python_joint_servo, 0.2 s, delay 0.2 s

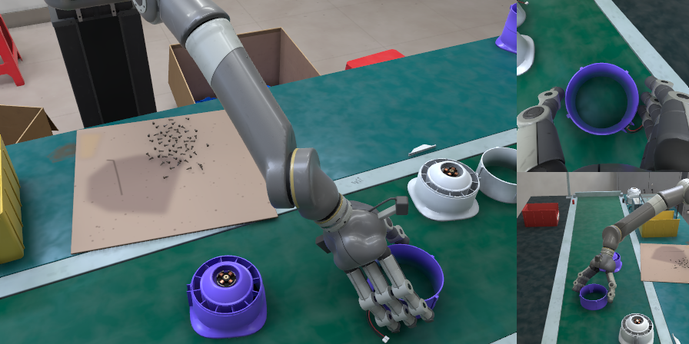R joints -14 92 -1 28 43 45 -5, 879 346 41, 35 60 -72, 87 -50 0, 139, tips 0 -82 177, 30 81 179, 0 81 179, -30 81 179. Torso joints 822. Camera 1255 -68 739, -68 27 -68, 37 93 0
arm.servo_j([-0.248, 1.608, -0.020, 0.494, 0.745, 0.792, -0.086])
arm.gripper.move(0.139)
arm.move_thumb(0.000, -0.082, 0.177)
arm.move_index(0.030, 0.081, 0.179)
arm.move_middle(0.000, 0.081, 0.179)
arm.move_ring(-0.030, 0.081, 0.179)
torso.move(0.822)

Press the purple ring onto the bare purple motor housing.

arm.servo_j([-0.247, 1.611, -0.017, 0.493, 0.748, 0.786, -0.088])
arm.gripper.move(0.131)
arm.move_thumb(0.000, -0.075, 0.176)
arm.move_index(0.030, 0.074, 0.178)
arm.move_middle(0.000, 0.074, 0.178)
arm.move_ring(-0.030, 0.074, 0.178)
